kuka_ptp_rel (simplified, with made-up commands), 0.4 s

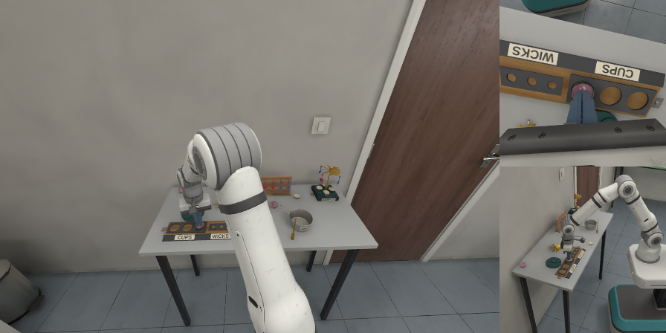R joints -10 28 103 0 49 15, 577 87 37, -1 0 -100, 9 100 0, 0. Torso joints 345. Camera 6 114 625, 78 -34 -52, -40 -92 0

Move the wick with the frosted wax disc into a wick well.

PTP_REL {A1 0.14, A2 -1.43, A3 -0.75, A4 0.00, A5 2.16, A6 -0.14}
GRIP(0.5)
